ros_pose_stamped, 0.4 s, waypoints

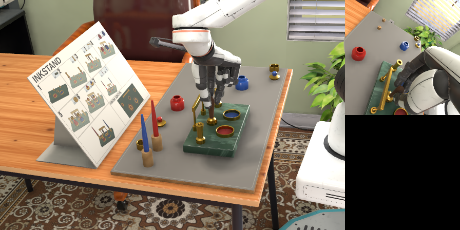R 450 69 858, 2 0 -100, -9 -100 0, 12, tips 22 49 176, 34 82 178, 9 81 178, -14 60 80, -31 60 72. Camera -6 1199 1513, 40 -77 -50, -91 -41 -8
pose: {position: {x: 0.4501, y: 0.0692, z: 0.8583}, orientation: {x: 0.999, y: -0.044, z: 0.010, w: 0.000}}
gripper: {position: 0.0116}
thumb: {thumb_x: 0.0215, thumb_y: 0.0486, thumb_z: 0.1764}
index: {index_x: 0.0336, index_y: 0.0822, index_z: 0.1782}
middle: {middle_x: 0.0089, middle_y: 0.0808, middle_z: 0.1777}
ring: {ring_x: -0.0144, ring_y: 0.0602, ring_z: 0.0796}
little: {little_x: -0.0312, little_y: 0.0596, little_z: 0.0724}

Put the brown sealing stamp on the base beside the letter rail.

pose: {position: {x: 0.4494, y: 0.0688, z: 0.8536}, orientation: {x: 0.999, y: -0.044, z: 0.010, w: 0.000}}
gripper: {position: 0.0000}
thumb: {thumb_x: 0.0205, thumb_y: 0.0576, thumb_z: 0.1734}
index: {index_x: 0.0326, index_y: 0.0768, index_z: 0.1765}
middle: {middle_x: 0.0089, middle_y: 0.0777, middle_z: 0.1767}
ring: {ring_x: -0.0147, ring_y: 0.0606, ring_z: 0.0792}
little: {little_x: -0.0307, little_y: 0.0595, little_z: 0.0724}
